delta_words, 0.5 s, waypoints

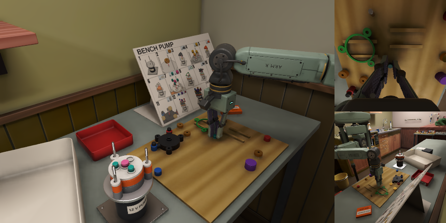R 152 421 636, 0 100 0, 68 0 -74, 11. Base. Camera 1237, -1 47 88, 100 2 0

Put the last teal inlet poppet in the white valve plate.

R left 113 up 92 near 119 cw 1 close 2
